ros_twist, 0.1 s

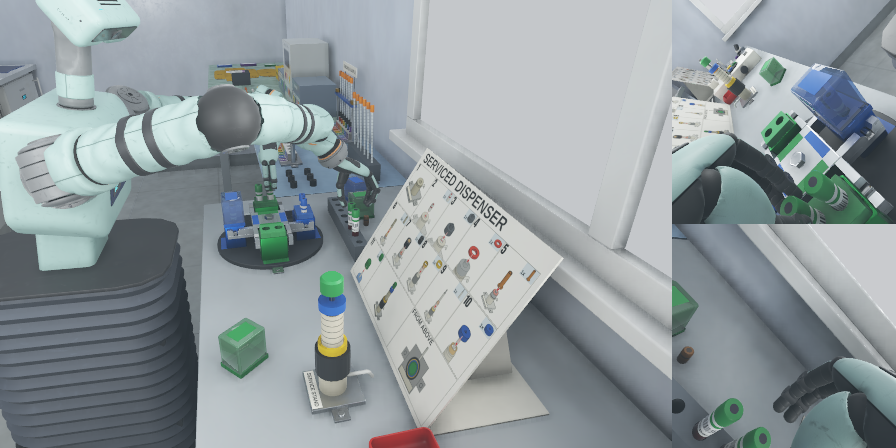R 603 -84 121, 0 0 -100, 100 4 0, 38, tips 13 14 104, 17 64 106, 4 65 105. L 423 71 113, -1 -1 -100, -4 100 -1, 11, tips 13 -26 104, 18 -49 105, 3 -49 105. Base. Camera 384 -1005 544, 17 88 -45, 98 -19 -1

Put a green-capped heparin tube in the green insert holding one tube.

right_twist: {linear: {x: 0.005, y: -0.001, z: -0.053}, angular: {x: 0.00, y: 0.00, z: 0.00}}
right_gripper: {position: 0.016}
right_thumb: {thumb_x: 0.000, thumb_y: 0.017, thumb_z: 0.000}
right_index: {index_x: 0.000, index_y: -0.022, index_z: 0.009}
right_middle: {middle_x: 0.000, middle_y: -0.017, middle_z: 0.010}
left_twist: {linear: {x: -0.003, y: -0.001, z: 0.005}, angular: {x: 0.00, y: 0.00, z: 0.00}}
left_gripper: {position: 0.012}
left_thumb: {thumb_x: 0.010, thumb_y: 0.012, thumb_z: 0.000}
left_index: {index_x: 0.000, index_y: 0.000, index_z: 0.000}
left_middle: {middle_x: 0.000, middle_y: 0.000, middle_z: 0.000}
cmd_vel: {linear: {x: 0.000, y: 0.000}, angular: {z: 0.00}}
